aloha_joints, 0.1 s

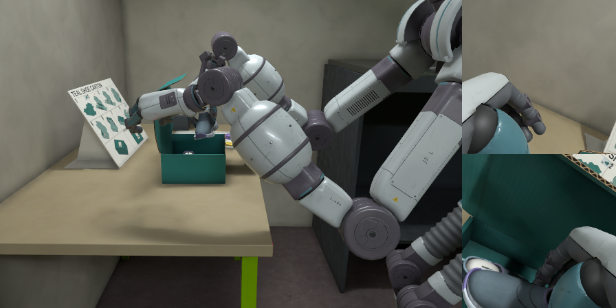R joints 69 8 -18 99 13 -112 16, 787 -109 949, -21 -5 -98, 98 6 -21, 33, tips 21 29 153, 30 83 155, 6 81 154. L joints 53 13 -2 111 19 -72 66, 845 191 1003, 49 -66 -57, -80 -60 0, 44, tips 22 -26 153, 30 -90 155, 5 -91 155. Torso joints 433. Base. Camera 441 1116 1217, 19 -94 -29, -98 -20 1
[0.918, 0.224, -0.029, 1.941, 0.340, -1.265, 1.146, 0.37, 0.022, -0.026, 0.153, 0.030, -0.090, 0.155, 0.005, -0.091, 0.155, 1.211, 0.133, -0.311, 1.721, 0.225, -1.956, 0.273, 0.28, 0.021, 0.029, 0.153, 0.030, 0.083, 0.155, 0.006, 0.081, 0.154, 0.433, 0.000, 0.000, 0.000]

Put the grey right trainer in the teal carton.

[0.919, 0.224, -0.029, 1.942, 0.339, -1.266, 1.147, 0.37, 0.022, -0.025, 0.153, 0.030, -0.090, 0.155, 0.006, -0.090, 0.155, 1.220, 0.177, -0.370, 1.714, 0.372, -1.916, 0.259, 0.15, 0.023, 0.047, 0.149, 0.030, 0.071, 0.152, 0.006, 0.077, 0.153, 0.433, 0.000, 0.000, 0.000]
